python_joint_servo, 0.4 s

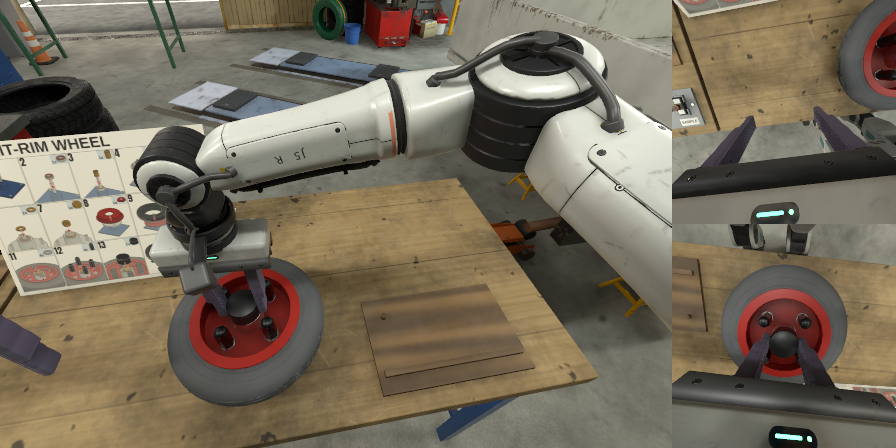R joints 98 -5 -103 82 -80 78 88, 402 93 943, 0 0 -100, 6 100 0, 49. L joints 115 85 -108 127 96 -94 43, 328 360 1002, 0 0 -100, 1 -100 0, 104. Torso joints 398. Base. Camera 148 -13 1368, 68 -11 -72, -16 -99 0
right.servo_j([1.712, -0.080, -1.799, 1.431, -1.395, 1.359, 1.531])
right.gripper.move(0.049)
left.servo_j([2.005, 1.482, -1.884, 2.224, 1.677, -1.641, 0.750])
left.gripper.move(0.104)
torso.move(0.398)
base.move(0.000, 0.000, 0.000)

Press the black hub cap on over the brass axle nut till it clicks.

right.servo_j([1.714, -0.078, -1.800, 1.434, -1.393, 1.356, 1.587])
right.gripper.move(0.038)
left.servo_j([2.006, 1.481, -1.883, 2.223, 1.678, -1.642, 0.750])
